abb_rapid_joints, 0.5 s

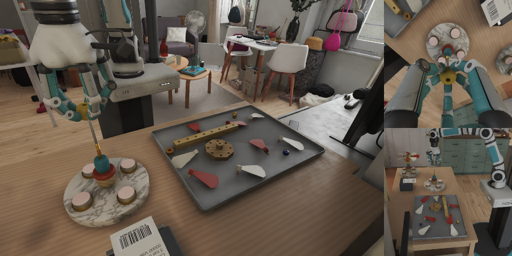R joints 25 19 85 0 76 69, 562 -234 238, 0 0 -100, -8 -100 0, 28, tips 0 -22 146, 20 -7 147, 13 18 146, -13 18 147, -21 -7 146. Torso joints 580. Base. Camera 959 -258 431, -68 47 -56, 55 83 3
MoveAbsJ [25.1,18.8,84.8,0.1,76.3,69.2], vmax, fine, tool0;
g_MoveTo 28.1;
Set_thumb [0.0,-21.6,146.4];
Set_index [20.5,-7.4,146.5];
Set_middle [13.5,17.7,146.4];
Set_ring [-13.1,18.1,146.6];
Set_little [-21.1,-6.8,146.1];
Set_torso [579.7];
Set_base [0.0,0.0,0.0];

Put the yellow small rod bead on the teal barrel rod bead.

MoveAbsJ [25.1,19.8,87.9,0.1,72.4,69.7], vmax, fine, tool0;
g_MoveTo 13.1;
Set_thumb [0.0,-12.5,142.6];
Set_index [8.2,-3.3,140.1];
Set_middle [7.1,7.9,141.3];
Set_ring [-5.7,7.7,140.4];
Set_little [-10.2,-3.1,140.6];
